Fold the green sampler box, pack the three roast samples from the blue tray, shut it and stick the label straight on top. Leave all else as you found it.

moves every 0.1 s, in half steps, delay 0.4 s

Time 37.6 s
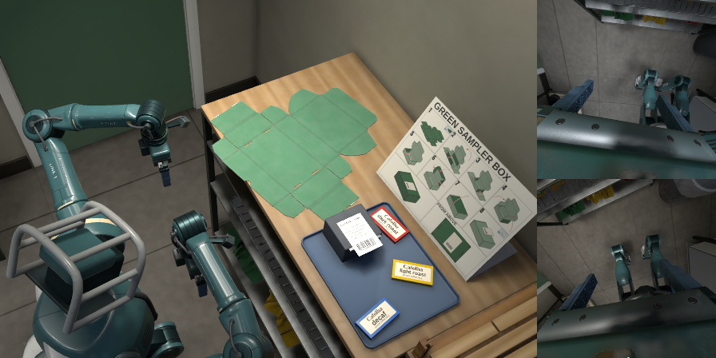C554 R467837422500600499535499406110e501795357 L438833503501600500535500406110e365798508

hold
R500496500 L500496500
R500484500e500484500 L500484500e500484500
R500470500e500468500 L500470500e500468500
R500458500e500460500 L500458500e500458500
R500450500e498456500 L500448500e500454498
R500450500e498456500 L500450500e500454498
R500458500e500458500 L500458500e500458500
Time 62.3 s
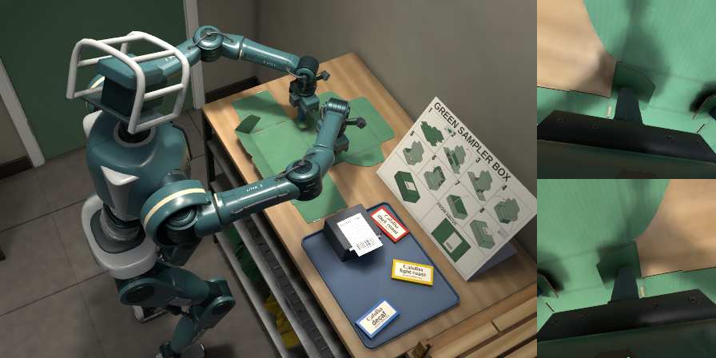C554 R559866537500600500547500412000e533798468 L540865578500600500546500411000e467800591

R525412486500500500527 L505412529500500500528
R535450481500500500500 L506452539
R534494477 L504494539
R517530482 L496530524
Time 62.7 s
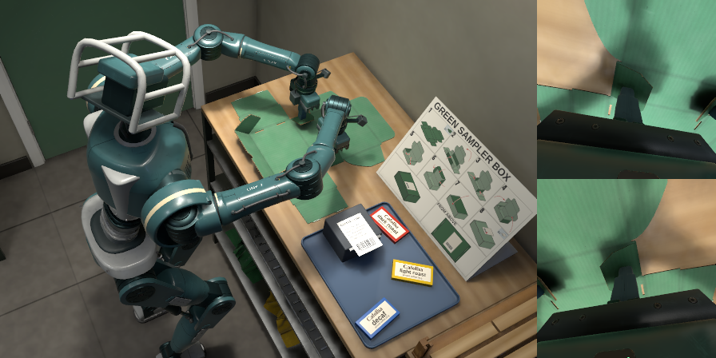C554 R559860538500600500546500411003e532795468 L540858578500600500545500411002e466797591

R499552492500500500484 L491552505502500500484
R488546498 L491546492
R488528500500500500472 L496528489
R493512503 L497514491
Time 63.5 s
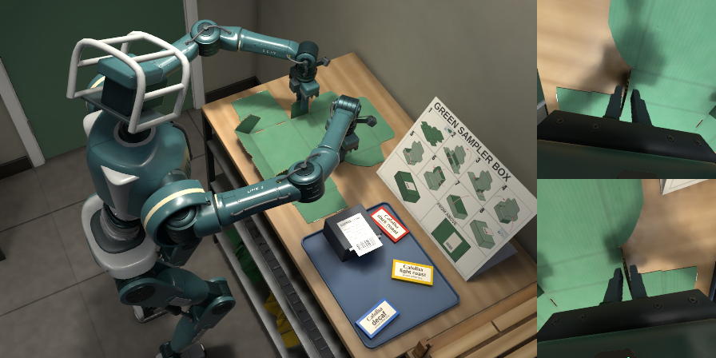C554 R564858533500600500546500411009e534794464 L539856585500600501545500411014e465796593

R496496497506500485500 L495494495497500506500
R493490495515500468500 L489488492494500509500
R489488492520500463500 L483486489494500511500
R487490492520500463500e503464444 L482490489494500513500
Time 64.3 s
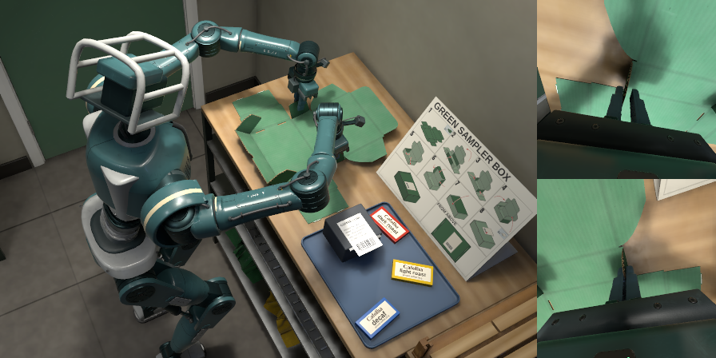C554 R562856532522597511545500411002e535790454 L536854583493600497545500411014e466796592

R483498491518500464500 L480498489494500513500
R483498493518500466500 L481500491494500513486
R490498496512500478500 L487502494
R498500500
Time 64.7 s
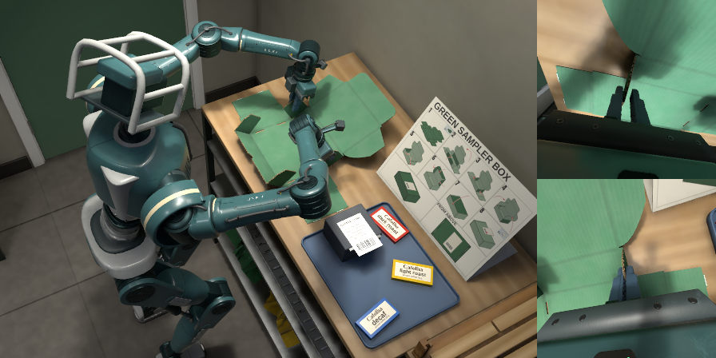C554 R558854530548585524545500411002e535784446 L532853581484598492545500411014e466796592

hold
R500500500502500498534
R491498494
R478496486500500500500 L500500500500500498500
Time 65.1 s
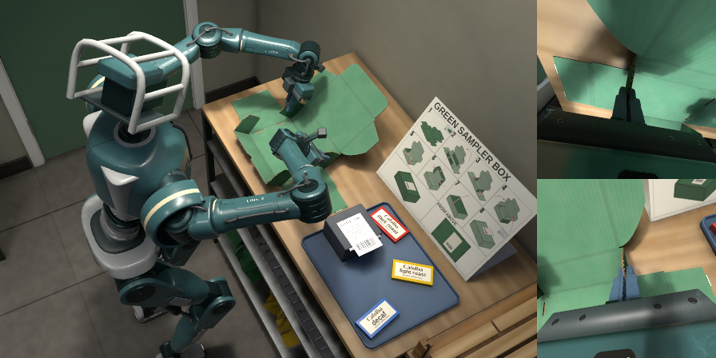C554 R555854528563571532545500411002e535784444 L528853579477597489545500411003e466796591

R454502472497500506500 L492504497509500483500
R433510463494500511500 L485508494518500466500
R428514458494500509500 L481508493519500460500
R435518461497500504496 L483510491519500460500
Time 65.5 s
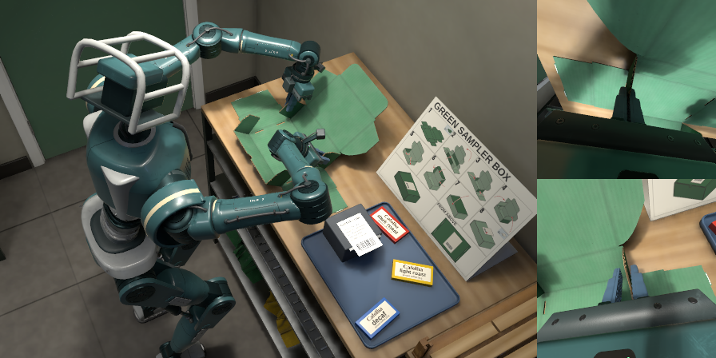C554 R554854527563571532546500411021e535784443 L528853579477597488545500411002e466796591

R465526476 L485512492519500460500e450484536
R497530495500500500494 L483514491518502462500e455484529
R513522506 L483516491518502462500
R520508511 L485518492518500462500
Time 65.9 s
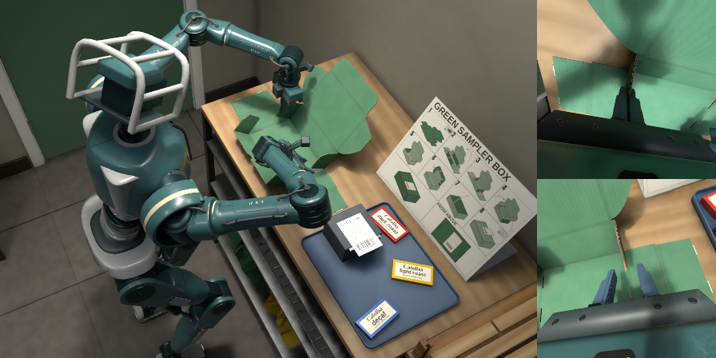C554 R540856519558575530546500411036e535783440 L525854578500600501546500411002e456793601

R528508515 L487520492518500464500
R533512520500500500496 L489520492516502466500
R533516522 L493512495507502481500
R531522521 L498506498
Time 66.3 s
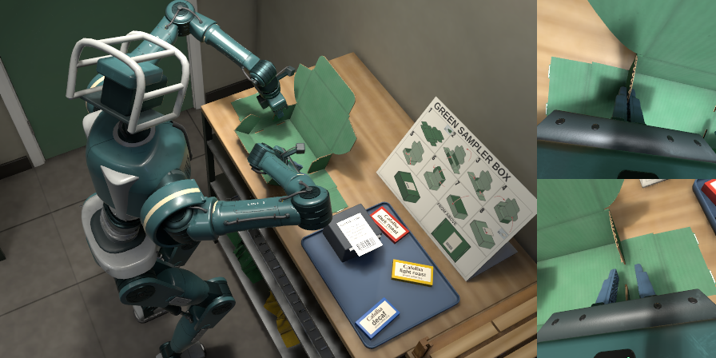C554 R539860518558575530546500411029e536786440 L522857576530594516546500411002e446790608

R527528519e500512524
R524532516500502498490
R515526510
hold
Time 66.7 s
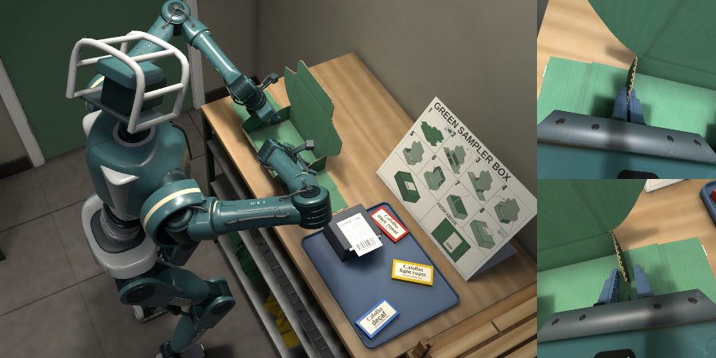C554 R545861523558576530546501411025e536787441 L520860575549584525546500411002e441792611

L500504500500500500500
R498504500500498498484
hold
hold
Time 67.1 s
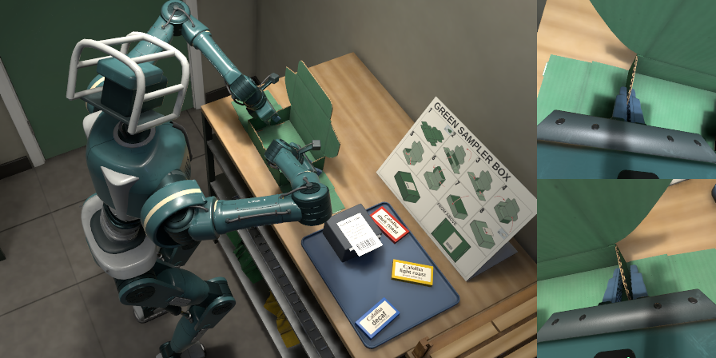C554 R550866526558576530545500411015e536789445 L520859575548584525545500411002e441792611

hold
hold
hold
L500500500498500502512
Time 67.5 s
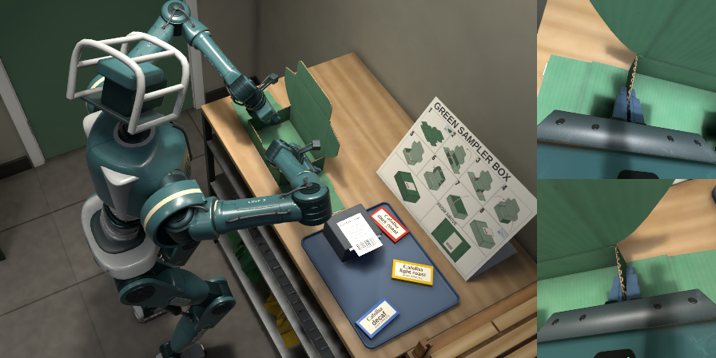C554 R550866525558576530546500411002e536789445 L520860575549584525545500411002e441792611

L496492499
L490460496
L484428497500500502500
L474416510496500510500
L465426531493500517486
L460464560491500521500
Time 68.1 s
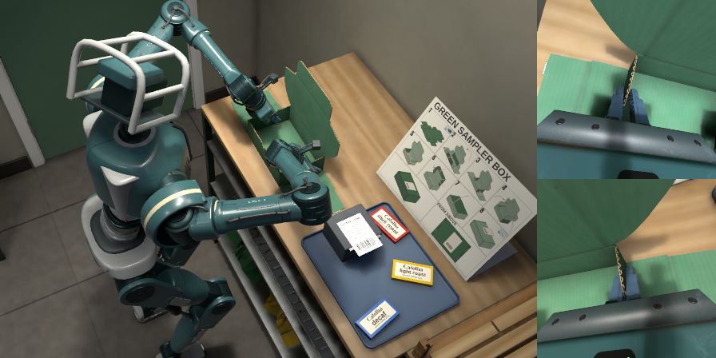C554 R550866525558576530546500411002e536789445 L520859575548584524545500411014e441792611

L460500585490500523500e438506522
L459518593490502525500e442512519
L459522593488502524500e451516514
L462526587488500524500
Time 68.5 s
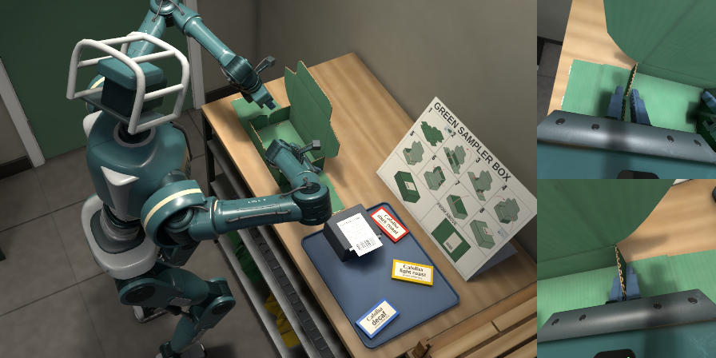C554 R550866525558576530546500411002e536789445 L514843577543588522545500411013e433785613

L467534582490500525500
L474548561490502525500
L484560538490500523500
L493562517491500521500
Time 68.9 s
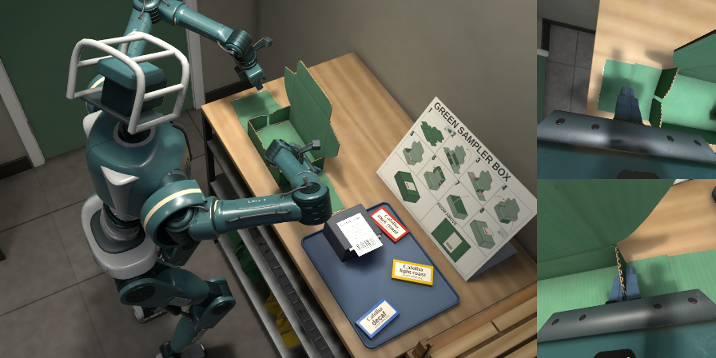C554 R550866525558576530546500411002e536789445 L505845596527595513544500410000e420787617

L497556504491500519500
L500542500496500512500
L500532500499500504500
L500524500
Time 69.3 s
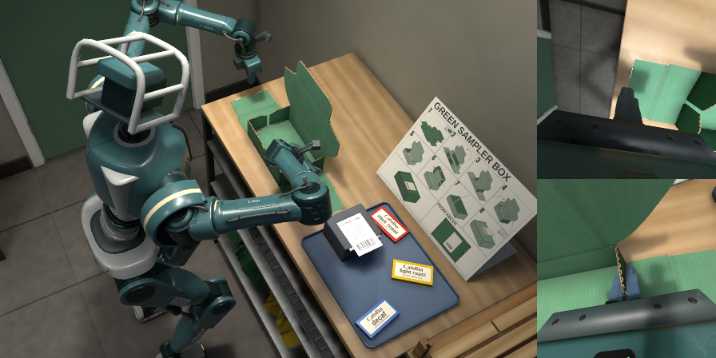C554 R550866525558576530546500411002e536789445 L499853609511599505543500410000e420792618

L500522500
L502512500
hold
hold
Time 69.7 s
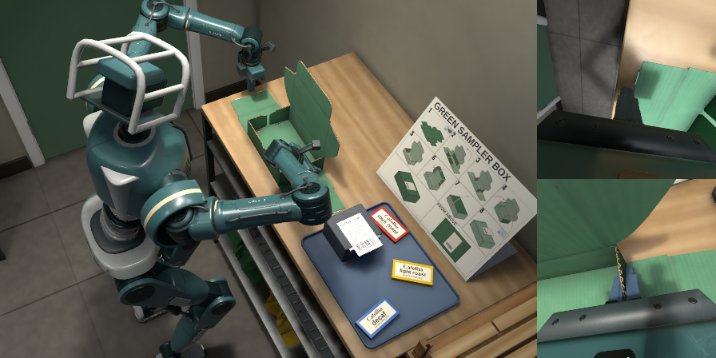C554 R550866525558576530546500411002e536789445 L498865610500600500543500410000e425796617

L504504488e509492497
L507502479
L505498481
L504488486
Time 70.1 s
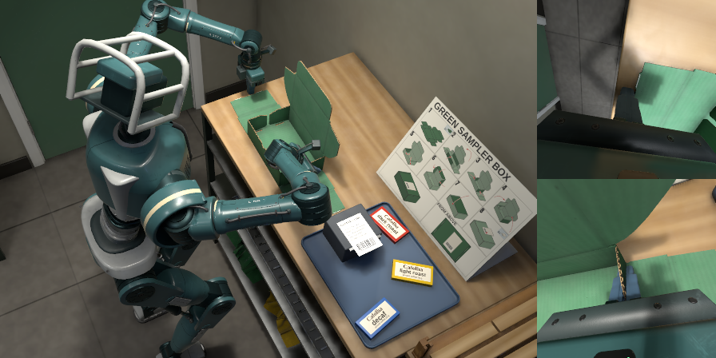C554 R550866525558576530546500411002e536789445 L498867610500600500543500410000e425797617

L506474489
R499506504 L508462487
L511456480
L515454472
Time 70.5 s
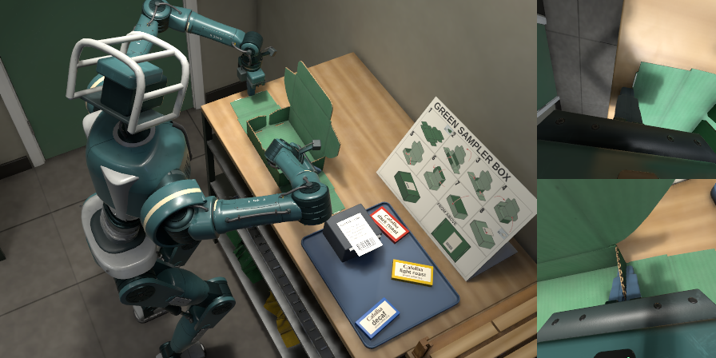C554 R550865525558576529545500411002e536789445 L498867608500600501544501410000e426795617

R499506504502498498500 L521460459492500497500
L527468446487500494500
L534490428477502490500
L537520423474502488500
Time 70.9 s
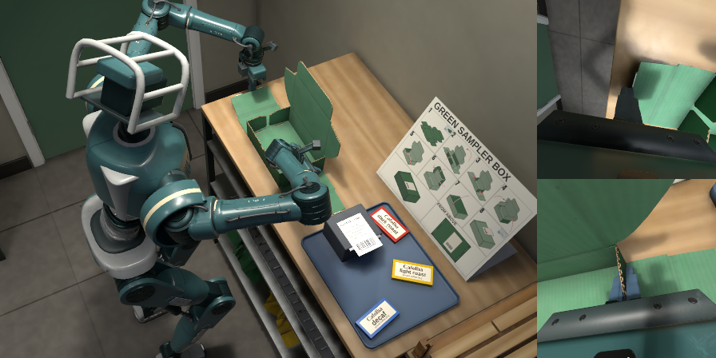C554 R550866525558576529545499411002e536789445 L499859606500600501544501410000e426793617

L515552468487500494500
L497576508504500501500e506522501
L496564512517500507500e521506493
L503534494523500510500
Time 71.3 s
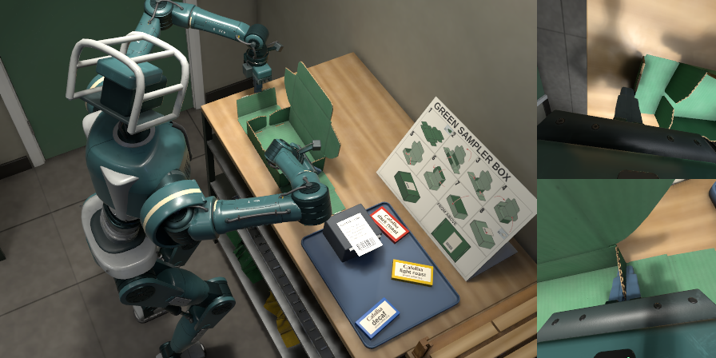C554 R550866525558576529545499411002e536789445 L504853596504600492544491410000e429791615

L504512490517500507500
L503504496
hold
hold
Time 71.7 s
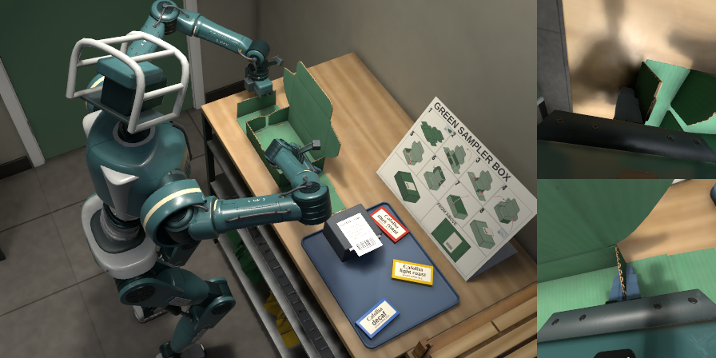C554 R550866525558576529545499411002e536789445 L506866594503600495544495410000e433795615

L503498494500502502500
L503492492
L503484492
L503480492
L506476491
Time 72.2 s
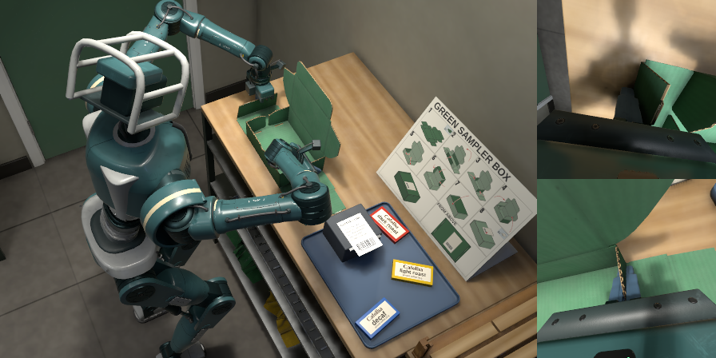C554 R550866525558576529545499411002e536789445 L506867593501600501544500410000e436794614

L508470487496500497500
L511464480492500487500
L512462476487500478500
L512462474484500473500
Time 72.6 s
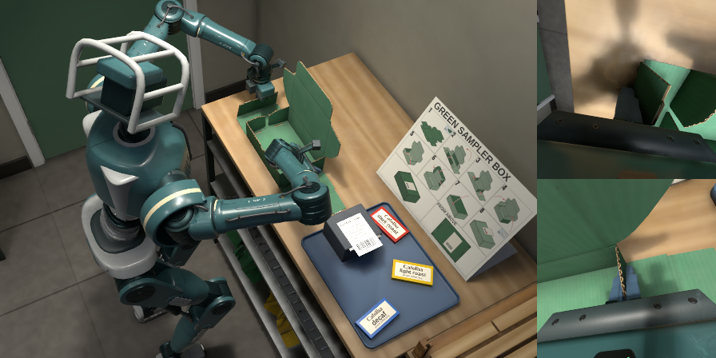C554 R550866525558576529545499411002e536789445 L506865593500600501544501410000e436793613

L512466474484500473515
L512472474484498473500
L512480474484496471526
L510486477484496473500
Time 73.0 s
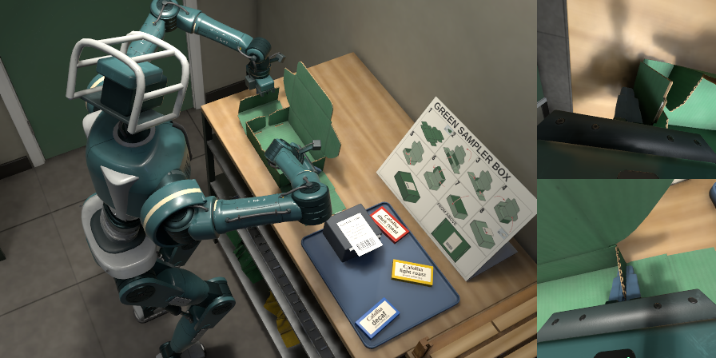C554 R550865525558576529545499411002e536789445 L508857590508600496544493411000e433792614

L508488485484494473521
L505488495484492473500
L502490498484494475519
L512496474484496483500e488508502
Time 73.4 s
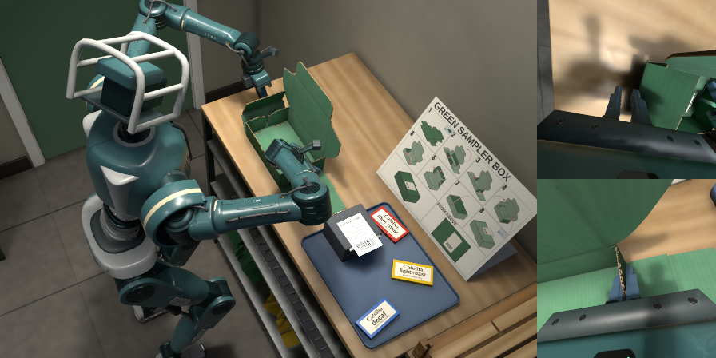C554 R550865525558576529545500411002e536789445 L510851584529595486542474413021e424793617

L527502448489498490513e523496498
L533500434500500500500
L531502430510502504495
L523518455524496502500
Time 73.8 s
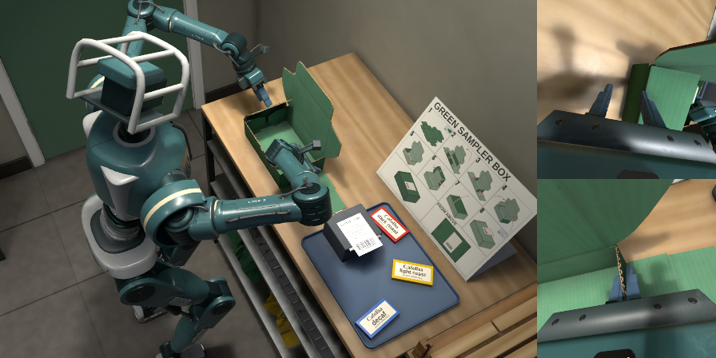C554 R550865525557576530546501411002e536789444 L511849583546586479540459418046e414797619

L508526487533492497494
L502528498537492494500
L502526502537494494500
L501522508535494494500
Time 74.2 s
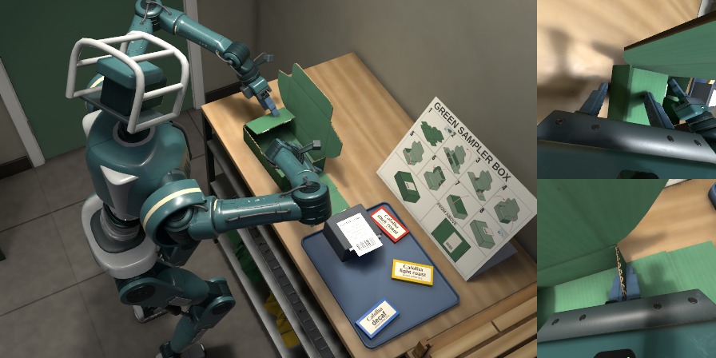C554 R550865525558576528544499410002e536789445 L516849572550583476538454420064e424795618

L500516514534496491486
L499514516530498491500e524496488
L498516522525496494480
L500514522521498493500
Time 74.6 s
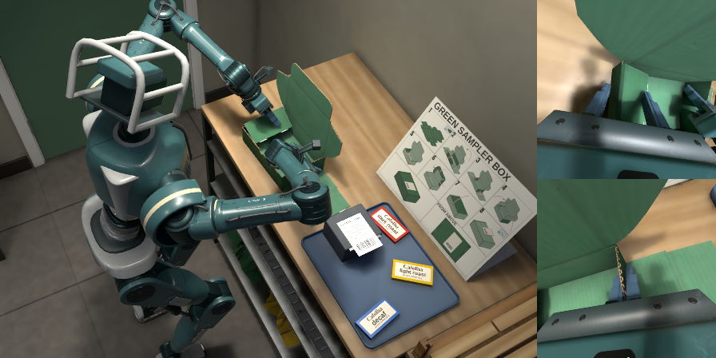C554 R550865525558576529545499411002e536789445 L518854568553585499542473413054e433793614

L499516520519498495481
L497524516512498498500
L498532512
L499534508
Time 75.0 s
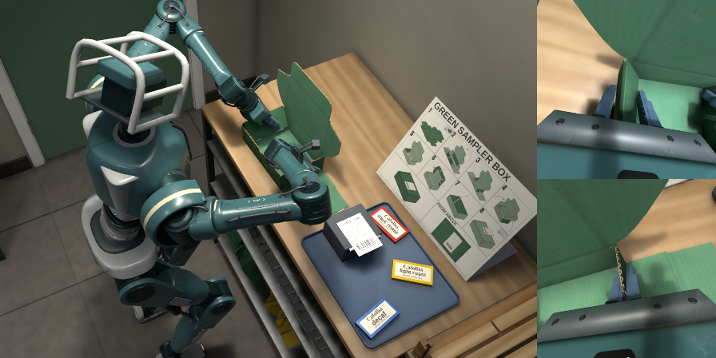C554 R549865526558576530546500411002e536789445 L518857571558579520543491410037e438792612

L497532508501500504497
hold
L499530508500500502493
L499526506500500500493
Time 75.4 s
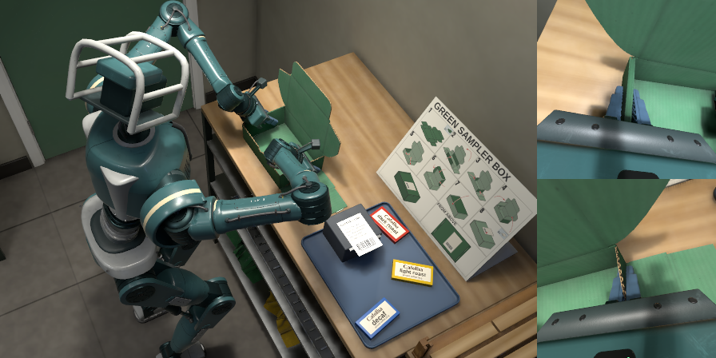C554 R549865526558576530546500411002e536789445 L518860573562573529543499410015e440794612

L499526506500502500494
L501526506500504500494
L501526506498504498504
hold
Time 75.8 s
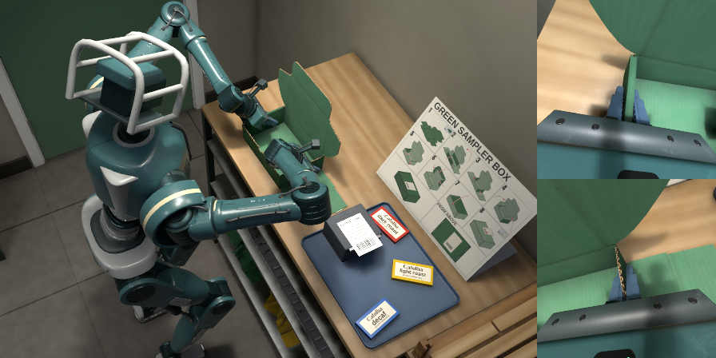C554 R549865526557576530546500411002e536789445 L518861573560574530545500411012e441794611

hold
L501522508500504498500
hold
hold
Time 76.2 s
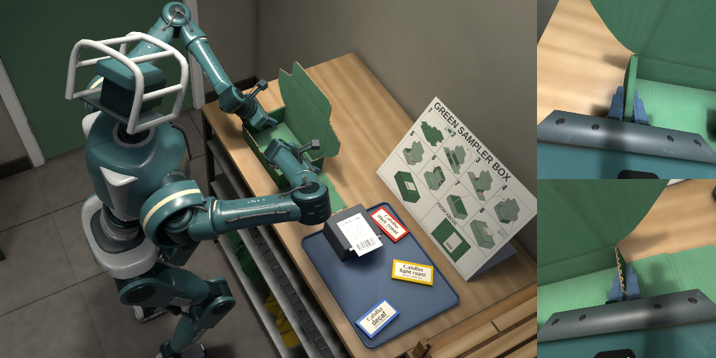C554 R549865526557576530546500411002e536789445 L518861573559574531546501411012e441794611

R504504499502502498516 L500510510503502496492
R501494496 L500502510
R491462492 L501502506
R484426487 L502502502501504496496
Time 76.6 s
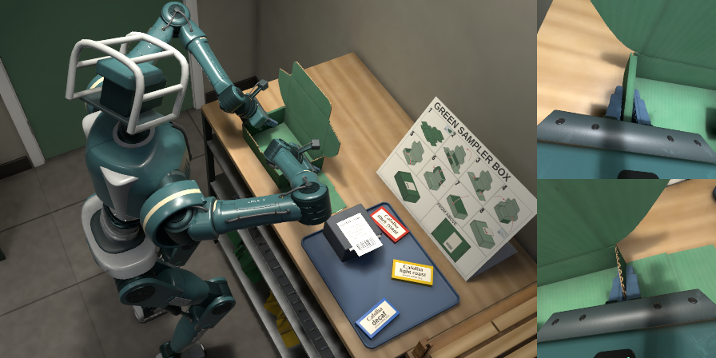C554 R549865526557576530546500411002e536789445 L518861573559575529545500410015e441794611

R484410473497500504500 L502502502501502496500
R491416456494498511500 L502502502501502496497
R511448431489498520500 L502504502501502496497
R531482410483498528482
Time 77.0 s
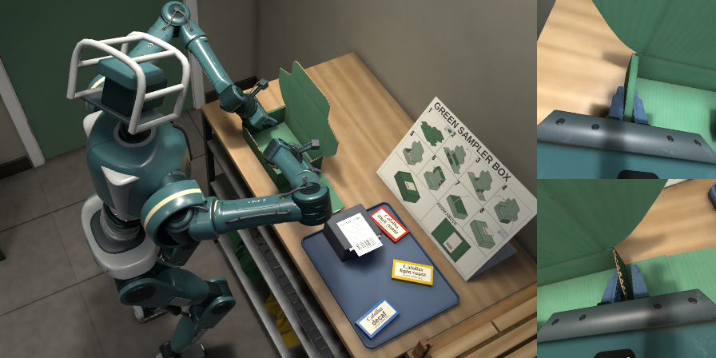C554 R548862524558576530545500411018e536787443 L518861574559575530545501411010e440794611

R540504401483498532500
R542514401483498532500
R539520407483498532500e483516441
R536528415483498532500 L499504504500500498500
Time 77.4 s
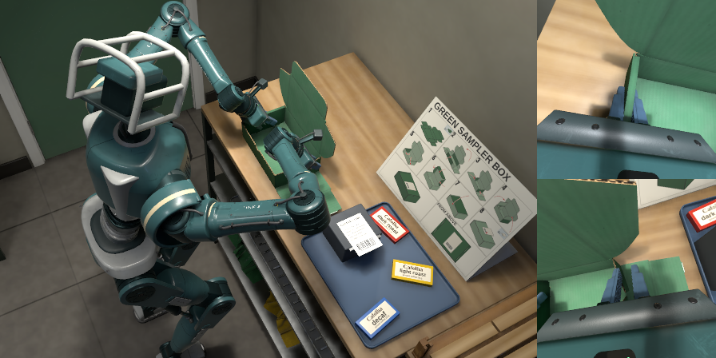C554 R547846514551582527546500411018e532778429 L518861574560575529544500410009e440794612

R528546440483496532500
R518564462481496531500 L502504502
R509566483481498529500
R503558496486498524500
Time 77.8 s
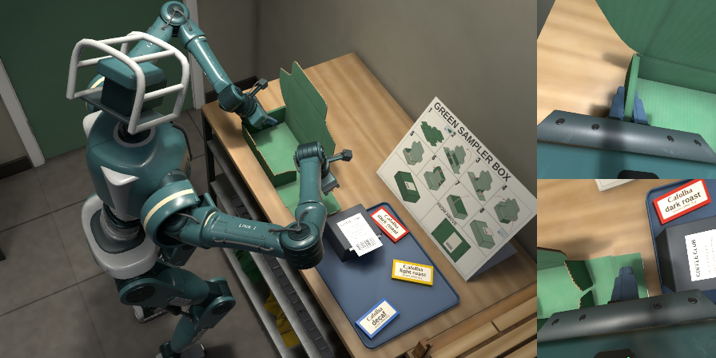C554 R556848493529594516548500412000e528781411 L518861574560575529544500410009e440794612

R500546500492500513500
R500532500497500504500
R500526500
R500522502
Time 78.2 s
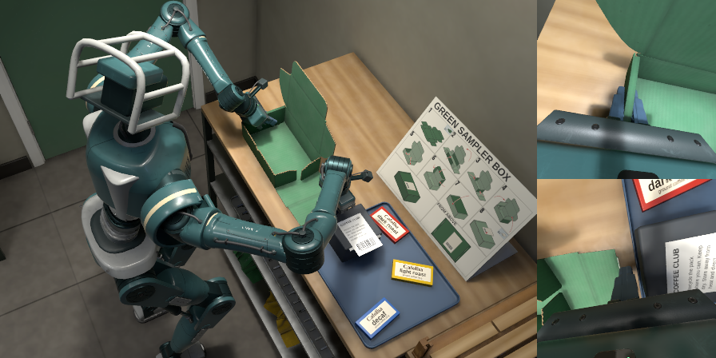C554 R560858484509599505550500413000e530786413 L518861574559575529544500410009e440794612

R502512502
R502506500
hold
hold
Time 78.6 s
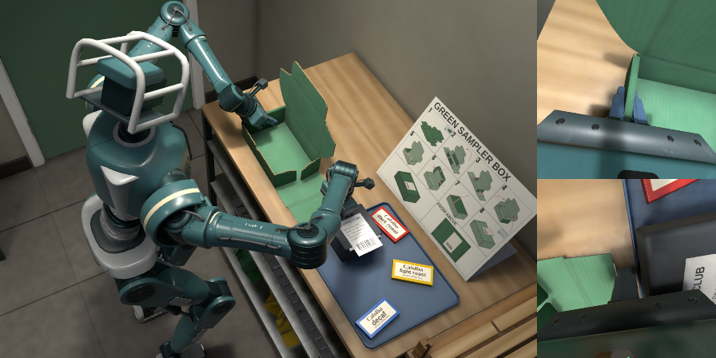C554 R560868483499600500550500413000e533790417 L518861574559575529544500410009e440794612

R494482499500504498500e495484495
R486462496500506498500
R479480493500508500500
R475516490500508502500
R485530494
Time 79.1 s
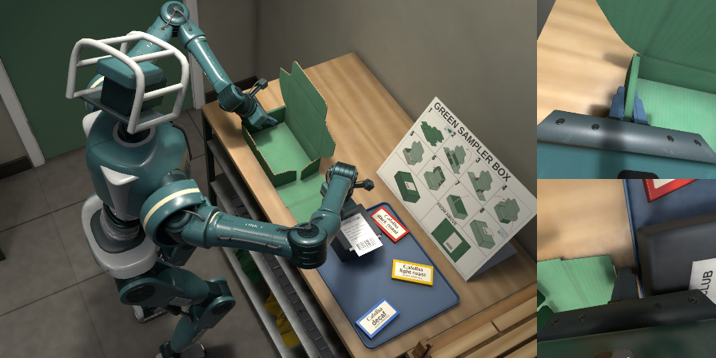C554 R560869483500600500550500413000e533790418 L518861574560575529544500410009e440794612

R494524499
R498514502
R500506500
hold
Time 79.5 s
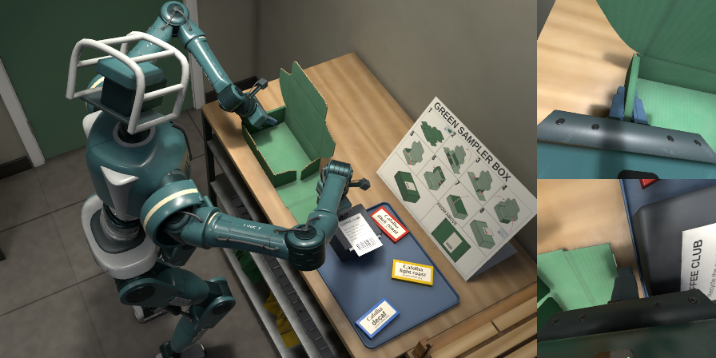C554 R556866482500600500545500411000e531788415 L518861574559575529544500410009e440794612

hold
R492506511
R487504520
R489498518
R494490511
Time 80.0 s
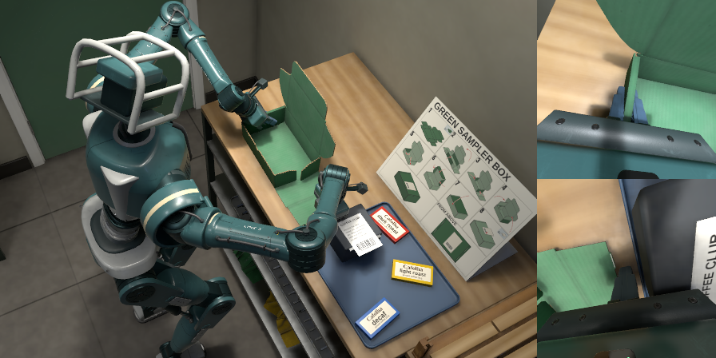C554 R555869482500600500545500411000e531789415 L518861574560575529544500410009e440794612

R496474510
R494462513
R491456519
R486454526504500501500
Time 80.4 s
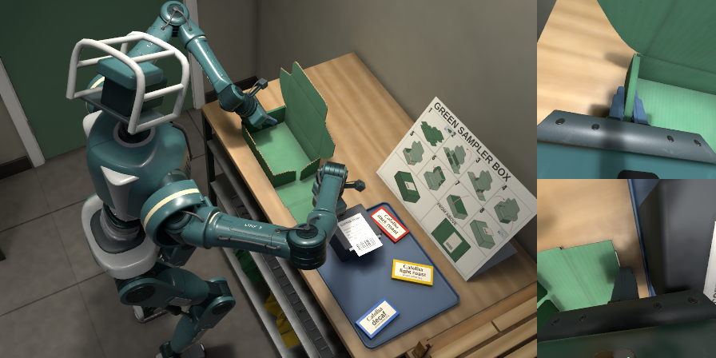C554 R553869483500600499545499411000e532789416 L518861574559575529544500410009e440794612

R479460541508500503500e499478516
R473470554513500506500
R465490569521500509500
R464518571524498512500
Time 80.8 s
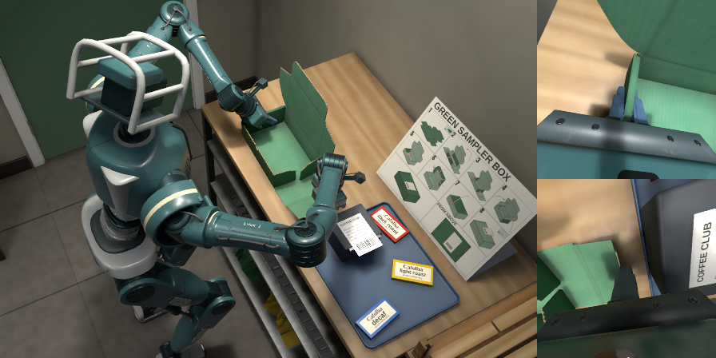C554 R553862485500600499545499410000e532786416 L517861574559575530544501410009e440794612

R485552532513498506500
R506576491496500497500
R506564489483500491500e510508536
R497536508478500488500e510488554
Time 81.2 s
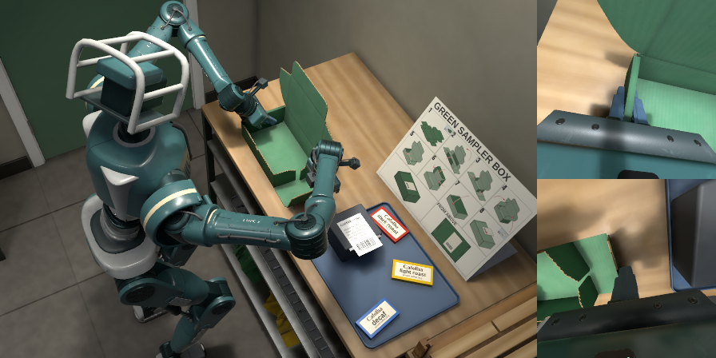C554 R548855496496600508544508411000e532784420 L517861574559575530544501410009e440794612

R496512512485500492500
hold
hold
R497498506500500500500
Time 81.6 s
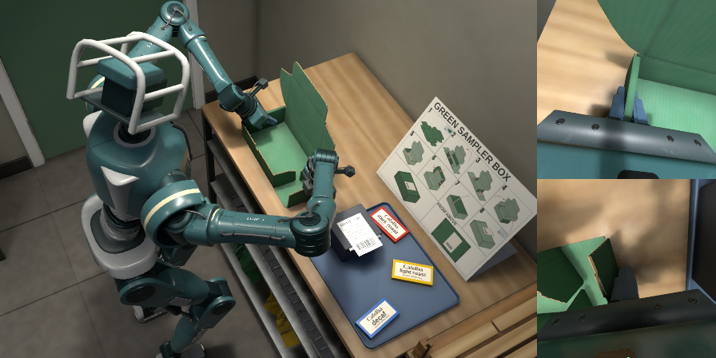C554 R546868498498600505545505411000e534788424 L518861574559575529544501410009e440794612

R497492508
R497484508
R497480508
R494476509
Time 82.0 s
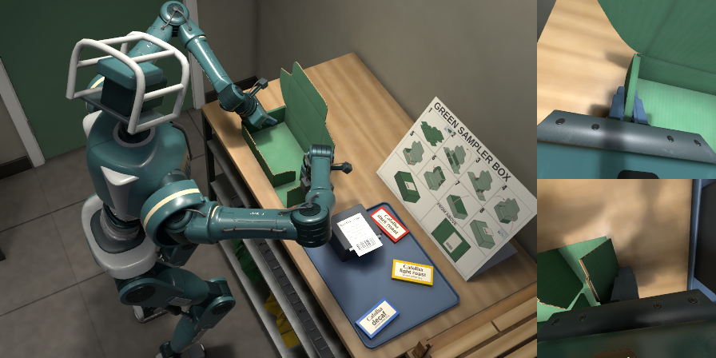C554 R546869499500600500545500410000e535787429 L518861574559575529544501410009e440794612

R494470513504500501500
R491464519514500498500
R488462524525500496500
R486462526531500495500
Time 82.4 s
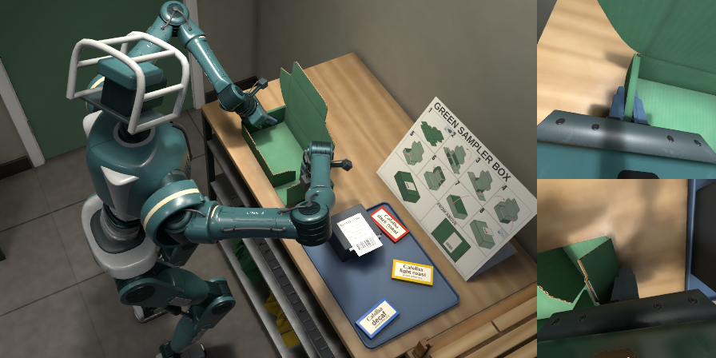C554 R546866499501600500544499410000e535786429 L517861574559575530544501410009e440794612

R486466526533500495515
R488472526531502497500
R488478526531504497529
R490486523531504495500e490508464
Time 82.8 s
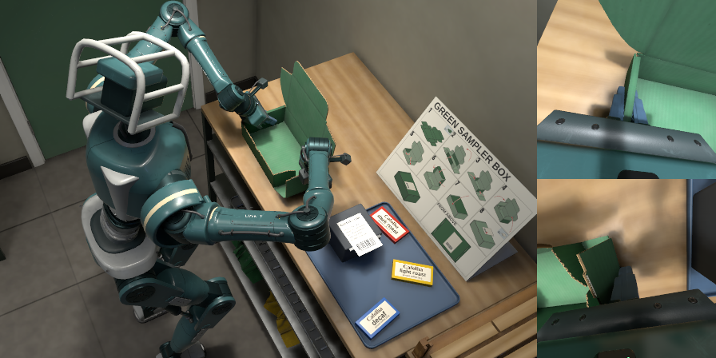C554 R545859502502600508544506410000e533784425 L517861574559575530544501410009e440794612

R494490513531506495527e487510457
R499488504531506497500
R499490504529506497523
R488496526522504500500
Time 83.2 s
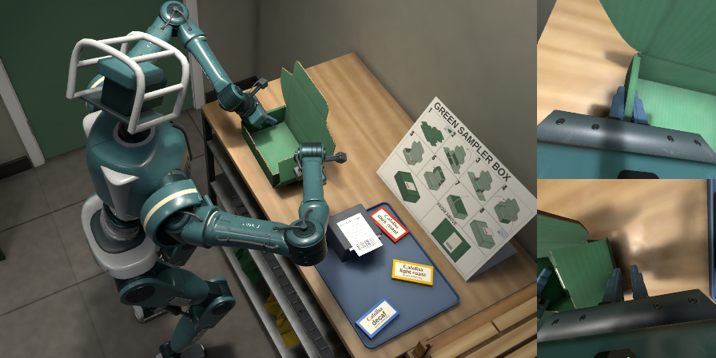C554 R541853508507594534543528414021e531785417 L517861574559575529544501410009e439794612

R473502552514500504512
R467502566500500500500
R468504562489500494493
R480512539482504483500e516466579
